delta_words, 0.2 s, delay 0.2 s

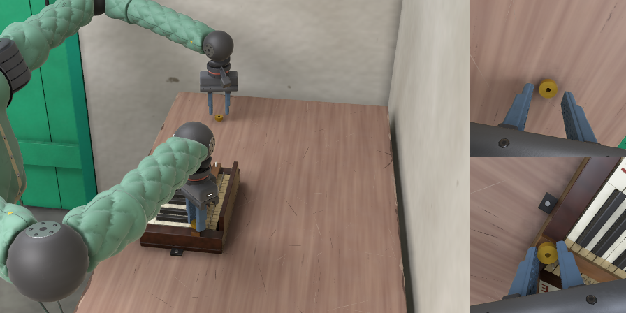R -80 948 1241, 1 100 0, -59 0 81, 24. L -41 988 1850, 0 100 1, -100 0 -3, 37. Base. Camera 1024, 0 53 85, 100 -1 0

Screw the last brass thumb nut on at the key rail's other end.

R right 0 close 8 L left 1 down 20 near 1 B500500500
